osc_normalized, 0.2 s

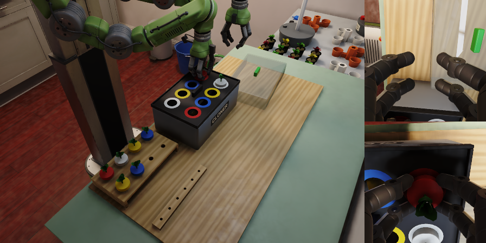R 461 121 145, 0 0 -100, 1 100 0, 25, tips 19 -20 146, 18 20 146, -18 19 146, -18 -20 146. L 502 312 199, 0 0 -100, 100 8 0, 25, tips 19 20 146, 18 -20 146, -18 -21 146, -18 21 146. Base. Camera 934 -642 774, -43 56 -71, 82 58 -3

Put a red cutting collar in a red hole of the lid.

[-0.001, -0.005, 0.000, 0.000, 0.000, 0.000, 0.84, 0.000, 0.000, 0.000, 0.000, 0.000, 0.000, 0.000, 0.000, 0.000, 0.000, 0.000, 0.000, 0.000, 0.000, 0.000, 0.000, 0.000, 0.000, 0.61, 0.000, 0.000, 0.000, 0.000, 0.000, 0.000, 0.000, 0.000, 0.000, 0.000, 0.000, 0.000, 0.000, 0.000, 0.000]
